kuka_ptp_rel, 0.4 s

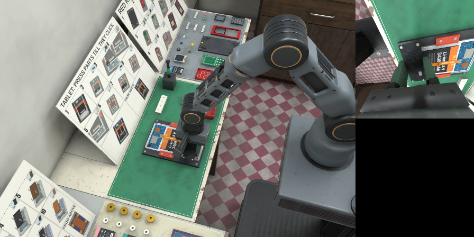R joints -10 35 114 1 31 -82, 465 70 62, 0 1 -100, 100 1 0, 37. Torso joints 522. Base. Camera 294 742 1121, 19 -57 -80, -96 -30 -1

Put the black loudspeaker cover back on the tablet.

PTP_REL {A1 3.10, A2 0.85, A3 1.91, A4 -0.01, A5 -2.77, A6 -3.10}
GRIP(28.5)
